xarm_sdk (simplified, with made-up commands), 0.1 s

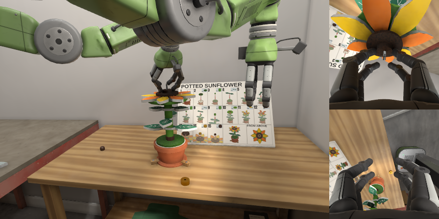R 456 -337 279, 0 0 -100, -100 1 0, 49, tips 18 -33 147, 18 32 147, -18 32 146, -18 -32 147. L 538 -18 299, 35 35 -87, -71 70 0, 32, tips 18 24 147, 18 -24 147, -18 -18 145, -18 17 145. Base. Camera -102 -366 402, 84 47 -26, 47 -88 -7
right.set_servo_cartesian([455.8, -337.3, 278.5, 179.9, 0.1, -90.5])
right.set_gripper_position(331)
right.move_thumb(18.3, -32.8, 146.9)
right.move_index(18.4, 32.3, 146.7)
right.move_middle(-18.4, 31.8, 146.1)
right.move_ring(-18.4, -32.2, 146.5)
left.set_servo_cartesian([537.7, -17.9, 299.3, -179.7, 29.9, -134.6])
left.set_gripper_position(219)
left.move_thumb(18.0, 24.2, 147.1)
left.move_index(18.4, -24.3, 146.6)
left.move_middle(-18.4, -17.7, 145.0)
left.move_ring(-18.4, 17.5, 145.2)
base.move(0.0, 0.0, 0.0)

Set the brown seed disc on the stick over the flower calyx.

right.set_servo_cartesian([455.8, -337.1, 278.6, 179.9, 0.0, -90.5])
right.move_thumb(18.2, -32.9, 146.9)
right.move_index(18.4, 32.8, 146.7)
right.move_middle(-18.4, 32.0, 146.1)
right.move_ring(-18.4, -32.5, 146.6)
left.set_servo_cartesian([537.5, -17.5, 297.9, -179.9, 29.9, -134.7])
left.set_gripper_position(259)
left.move_thumb(18.0, 27.2, 147.1)
left.move_index(18.4, -28.2, 146.6)
left.move_middle(-18.4, -21.6, 145.0)
left.move_ring(-18.4, 21.5, 145.2)
base.move(0.0, 0.1, 0.0)
